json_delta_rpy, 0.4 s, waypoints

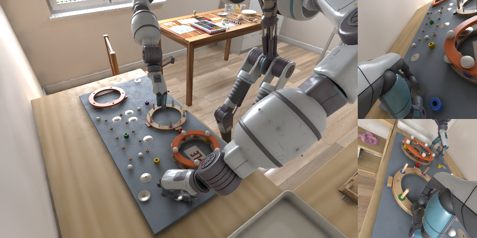R 569 -87 789, 1 2 -100, 42 91 2, 16, tips 24 33 133, 26 83 135, 8 54 84. L 786 364 775, 1 -2 -100, -58 82 -2, 17, tips 24 -31 133, 26 -83 135, 8 -54 87. Base. Camera 989 676 1428, -43 -63 -64, -82 57 -1

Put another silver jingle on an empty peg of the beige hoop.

{"right": {"position": {"x": 0.2, "y": 0.1, "z": 0.2}, "grip": 0.01, "thumb": {"thumb_x": 0.1, "thumb_y": 3.1, "thumb_z": -1.0}, "index": {"index_x": 0.4, "index_y": -2.9, "index_z": -1.0}, "middle": {"middle_x": 0.0, "middle_y": 0.0, "middle_z": -0.1}}, "left": {"position": {"x": -1.8, "y": -0.8, "z": 36.9}, "grip": 0.01, "thumb": {"thumb_x": 1.0, "thumb_y": -4.2, "thumb_z": -0.9}, "index": {"index_x": 1.0, "index_y": 4.0, "index_z": -1.0}, "middle": {"middle_x": 0.0, "middle_y": 0.4, "middle_z": -1.5}}}
